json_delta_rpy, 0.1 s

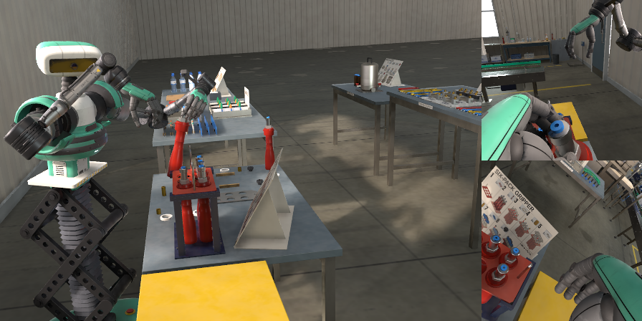R 396 -205 491, 1 -1 -100, 97 24 0, 38, tips 15 20 125, 21 73 126, 4 73 126, -12 74 122, -28 76 109. L 409 168 442, -45 -49 -75, -42 85 -31, 21, tips 16 -32 123, 21 -69 126, 3 -66 125, -13 -61 122, -28 -62 110. Base. Camera 977 -1678 799, -18 94 -28, 98 17 -5

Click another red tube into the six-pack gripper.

{"left": {"position": {"x": 2.3, "y": -16.2, "z": 14.6}, "rotation": {"roll": 2.0, "pitch": -3.2, "yaw": 0.1}, "grip": 0.06, "thumb": {"thumb_x": -0.4, "thumb_y": 1.2, "thumb_z": 0.8}, "index": {"index_x": -0.5, "index_y": 1.2, "index_z": 0.1}}}
